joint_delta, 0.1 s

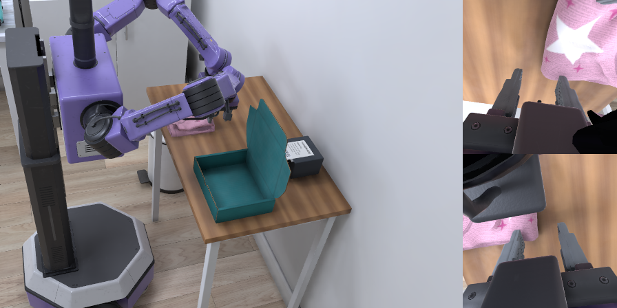R joints 127 19 49 99 -28 -57 -22, 485 -11 58, 0 29 -96, 100 -1 0, 50. L joints 121 20 57 97 -39 -97 4, 485 105 57, 0 26 -97, -100 1 0, 50. Torso joints 606. Base. Camera -65 -1279 1151, 33 66 -67, 93 -33 13

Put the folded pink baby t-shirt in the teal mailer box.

R485494499493501504496500 L487493496489501502494500 B500500500
